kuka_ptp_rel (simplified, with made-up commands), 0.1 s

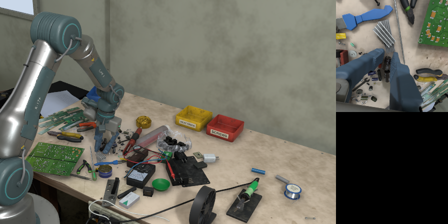R joints -48 32 110 14 43 -20, 331 399 752, -17 6 -98, -83 53 18, 20. Torso joints 19. Camera 188 -929 1590, 26 85 -45, 96 -27 6

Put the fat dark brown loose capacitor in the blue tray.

PTP_REL {A1 0.02, A2 0.08, A3 0.05, A4 0.08, A5 -0.13, A6 -0.11}
GRIP(10.2)
